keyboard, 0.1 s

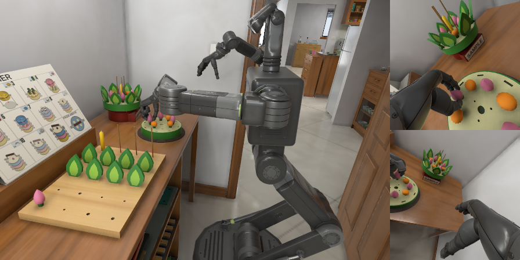R 88 264 1368, 0 100 0, -87 0 49, 96, tips 15 -12 123, 21 106 124, 4 106 125, -13 107 122, -28 104 102. L -204 455 1161, -1 100 0, 92 1 -38, 20, tips 16 -29 124, 24 -64 126, 6 -63 125, -10 -43 56, -22 -42 51. Base. Camera 536, 2 40 92, 100 -5 0

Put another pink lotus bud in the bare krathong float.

L> f1 x15
